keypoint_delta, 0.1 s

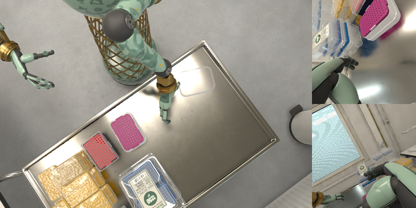R -321 746 177, 97 24 3, 4 -7 -100, 81, tips 13 -10 103, 18 89 104, 3 90 105. L 57 921 92, 47 88 1, 30 -17 94, 81, tips 13 29 91, 18 -108 91, 3 -109 92. Camera 1887, -1 100 9, 100 1 0

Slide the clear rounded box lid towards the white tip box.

R500500500 L515505514499495512528490505t500500500i500500500m500499499
